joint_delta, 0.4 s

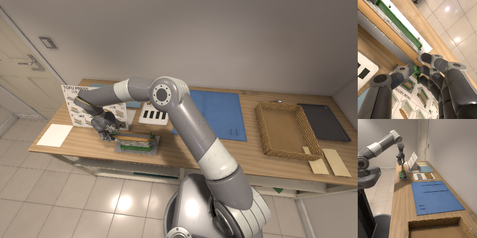R joints -40 61 47 70 -66 79 -71, 342 620 156, -1 0 -100, -74 67 1, 11, tips 0 -18 176, 30 16 178, 0 16 178, -30 16 178. Torso joints 874. Base. Head 10 55. Camera 11 169 872, 57 10 -82, 17 -99 0

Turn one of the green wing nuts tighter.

R489496484495517495624498t500503499i500500500m500500500r500495498 B500500500
